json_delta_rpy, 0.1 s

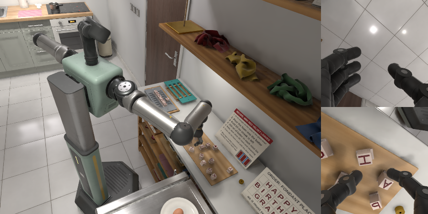R 333 -522 97, 0 6 -100, -22 97 6, 36, tips 0 -27 145, 23 103 129, 0 26 147, -23 103 129. L 250 698 -5, -1 0 -100, -19 98 0, 40, tips 0 29 145, 23 -28 147, 0 -28 147, -23 -28 147. Base. Camera -474 -856 1104, 60 45 -66, 64 -76 6

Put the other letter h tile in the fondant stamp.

{"right": {"position": {"x": -2.5, "y": -5.0, "z": -4.3}, "rotation": {"roll": 0.4, "pitch": -0.2, "yaw": 0.6}}}
